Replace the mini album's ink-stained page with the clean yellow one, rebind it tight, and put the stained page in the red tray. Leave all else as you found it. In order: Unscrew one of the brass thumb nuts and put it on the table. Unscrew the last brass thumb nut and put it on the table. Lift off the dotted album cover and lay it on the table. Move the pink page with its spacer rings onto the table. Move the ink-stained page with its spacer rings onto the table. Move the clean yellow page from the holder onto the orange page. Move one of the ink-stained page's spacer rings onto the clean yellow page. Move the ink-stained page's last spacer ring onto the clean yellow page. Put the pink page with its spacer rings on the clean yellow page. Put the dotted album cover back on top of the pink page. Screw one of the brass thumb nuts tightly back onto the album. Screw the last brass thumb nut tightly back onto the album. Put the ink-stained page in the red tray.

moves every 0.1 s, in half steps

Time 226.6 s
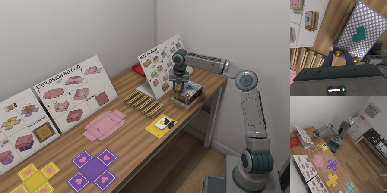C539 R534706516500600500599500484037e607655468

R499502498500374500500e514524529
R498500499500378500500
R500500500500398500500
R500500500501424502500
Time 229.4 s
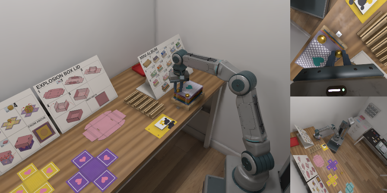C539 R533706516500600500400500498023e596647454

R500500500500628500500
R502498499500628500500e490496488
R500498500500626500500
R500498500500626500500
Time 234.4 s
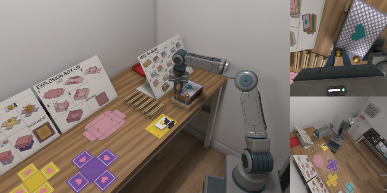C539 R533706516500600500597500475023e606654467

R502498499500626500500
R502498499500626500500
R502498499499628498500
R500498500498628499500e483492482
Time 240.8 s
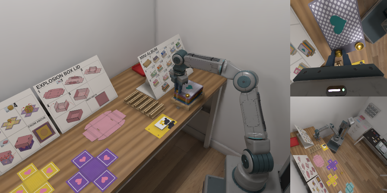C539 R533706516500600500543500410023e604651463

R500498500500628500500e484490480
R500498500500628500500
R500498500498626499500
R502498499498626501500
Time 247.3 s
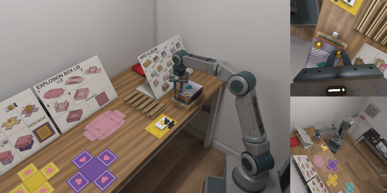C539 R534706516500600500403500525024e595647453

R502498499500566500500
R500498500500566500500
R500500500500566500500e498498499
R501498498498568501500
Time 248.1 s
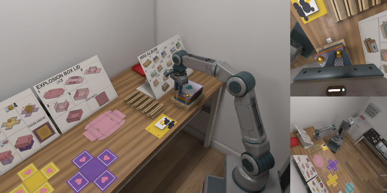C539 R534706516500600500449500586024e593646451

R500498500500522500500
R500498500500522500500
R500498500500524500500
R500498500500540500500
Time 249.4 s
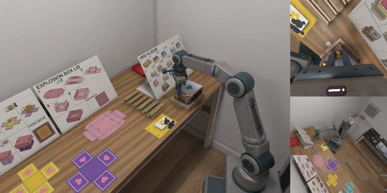C539 R534706516500600500482500598023e591646449

hold
hold
hold
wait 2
R500488500
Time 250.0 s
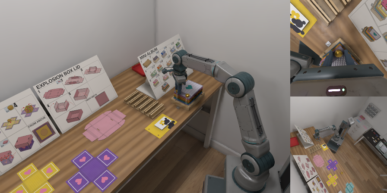C539 R534706516500600500481500598037e591646449

R499474498500498500532
R492468488500496500500
R484472473500490500500
R470486452500482500500
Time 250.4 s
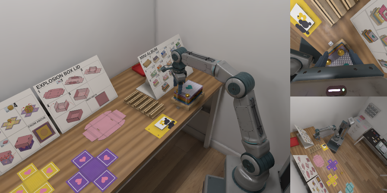C539 R532700512500600500476500597069e591646448

R461500436500476500500
R456514423500472500500
R453520420500470500500
R448528411500468500500
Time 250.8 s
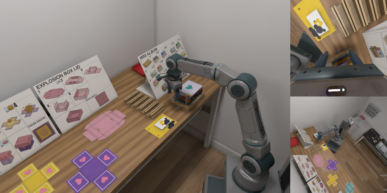C539 R524703499500600500460500592069e591643441

R441534400500464500500
R437536393500462500500e492494477
R438536395500462500500
R444536403500466500500
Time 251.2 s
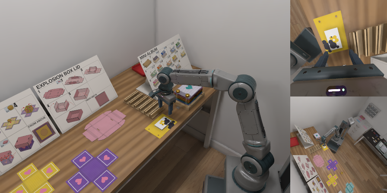C539 R511711476500600500436500577069e589641436

R449530414498470501500
R464522439498478501500
R477514463500486500500
R491506482500492500500
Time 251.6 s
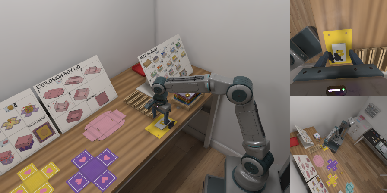C539 R505715465500600500426500567069e586642434

hold
R500500500
hold
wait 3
R501510502
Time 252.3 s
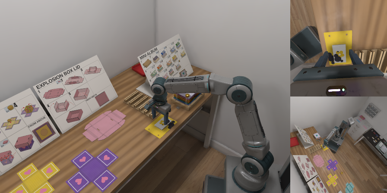C539 R504715464500600500425500566069e585642434

R500524500
R500544500
R502554499500502500500
R502550499
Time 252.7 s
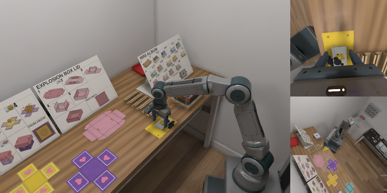C539 R504723464500600500425500566069e584643435

R500536500
R500518500
R500508500
hold
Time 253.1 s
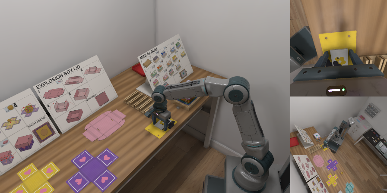C539 R504728464500600500426500567069e583643436

R500500500500500500485
R500498500
hold
hold
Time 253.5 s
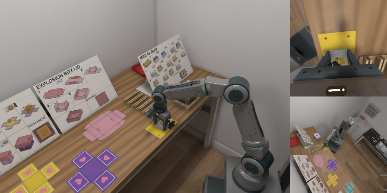C539 R504728464500600500426500567055e583643435

R500500500500500500494
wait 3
R500498500
R500492500e504494505
R500486500e504486505
R500478500e501478502
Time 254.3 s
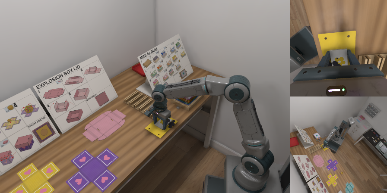C539 R504726464500600500426500567055e584642436

R500472500e500470500
R500464500e500462500
R500456500e500456500
R500452500e499454498
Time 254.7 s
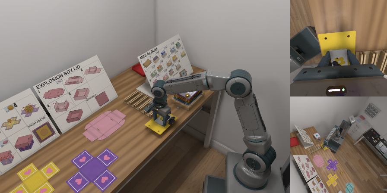C539 R504718464500600500426500567055e584635436

R500444500e501454498
R500444500e503454497
R500450500e502456499
R500458500e500456500
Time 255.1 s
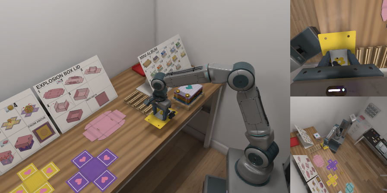C539 R504707464500600500426500567055e584626436

R500458500e500456500
R500456500e500456500
R500454500e502456499
R500456500e500456500
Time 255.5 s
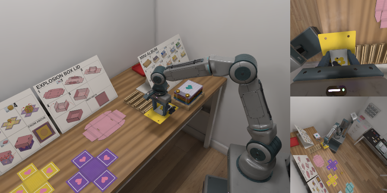C539 R504698464500600500426500567055e584617436

R502456499e502454499
R502456499e500454500
R500454500e500454500
R500456500e500454500
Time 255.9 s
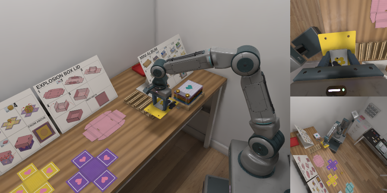C539 R504689464500600500426500567055e584608436

R500454500e500454500
R500454500e500454500
R500452500e500454500
R500454500e500454500
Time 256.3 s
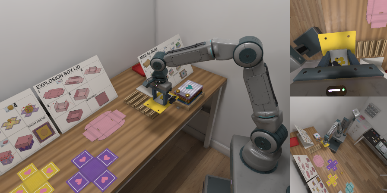C539 R504680464500600500426500567055e584598436

R500456500e500454500
R500454500e500454500
R500456500e500454500
R500454500e500454500
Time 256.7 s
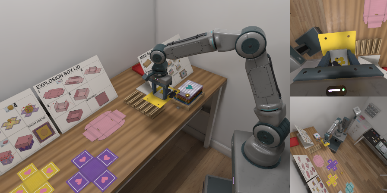C539 R504672464500600500426500567055e584589436

R500452500e500454500
R500452500e502454499
R500456500e500456500
R500458500e500456500
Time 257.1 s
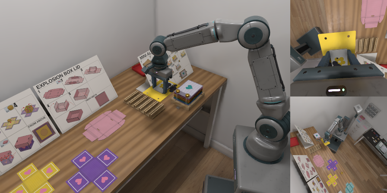C539 R504662464500600500426500567055e584580436

R500456500e500456500
R500452500e502454499
R500452500e502454499
R500454500e500454500
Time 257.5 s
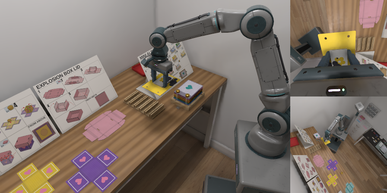C539 R504652464500600500426500567055e584571436

R500458500e500454500
R500456500e500454500
R500454500e500454500
R500454500e500454500
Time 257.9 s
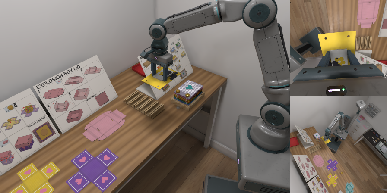C539 R504643464500600500426500567055e584561436

R500460500e500454500
R500466500e499456502
R501474502e499466502
R501482502e500478500
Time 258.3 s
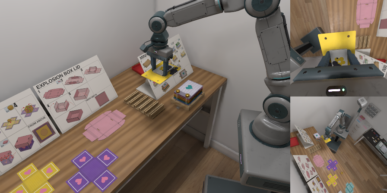C539 R504637464500600500426500567055e584553436

R500490500e502490499
hold
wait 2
B500500498
B501500492
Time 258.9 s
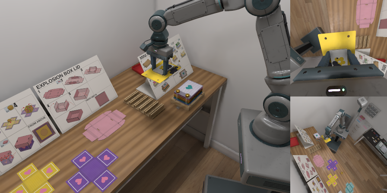C539 R504636464500600500426500567055e584552436

B503500481
B506500469
R501500504 B508500459
B509500450
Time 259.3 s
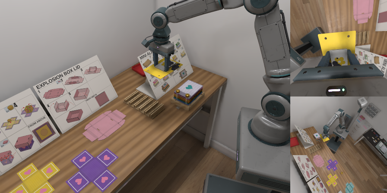C539 R507636474500600500431500572055e584552440

B510499442
B512499434
R501498502 B513499427
B514499422
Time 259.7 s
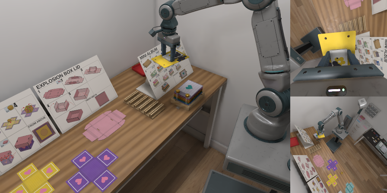C539 R517636496500600500445500583055e587552450

B515499418
R502500501 B516499416
B516499414
B515499413
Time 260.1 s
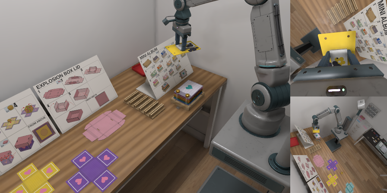C539 R537636523500600500466500594055e594552461

B515499414
B515499417
B514499422
B513499427
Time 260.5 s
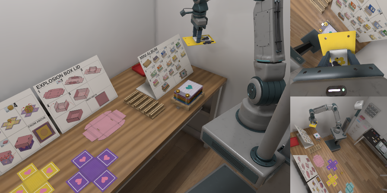C539 R562636544500600500488500599055e602552470

R499498498 B512499434
B511499442
B509499451
B507499460
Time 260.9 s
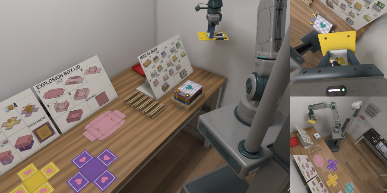C539 R582636555500600500505500600055e610552476

B505499470
R498500499 B503499480
B502499491
B507499505
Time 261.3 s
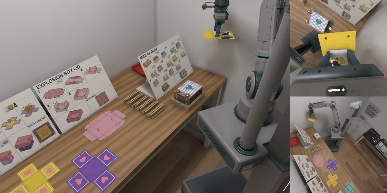C539 R590636558500600500512500599055e613552477

B518500520
R497500503 B532501538
B545502555
R494500502 B556503566
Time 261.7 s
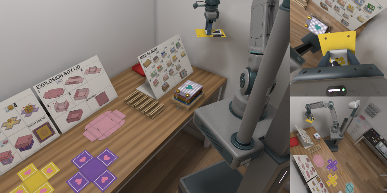C539 R575636566500600500504500600055e604552488

R496500501 B563504573
B566505577
R498500501500498500500 B566505577
B562505571
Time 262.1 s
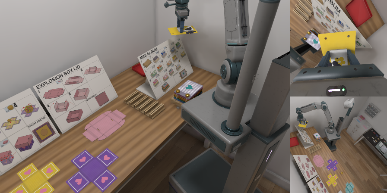C539 R535636579500600500483500599055e580552508

B555504562
R501500498 B545503550
B532502534
R504498499 B517501518
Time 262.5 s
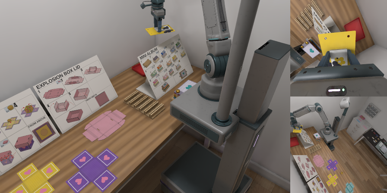C539 R504636583500600500468500595055e560552519

hold
R506498500
hold
R500500500500502500500
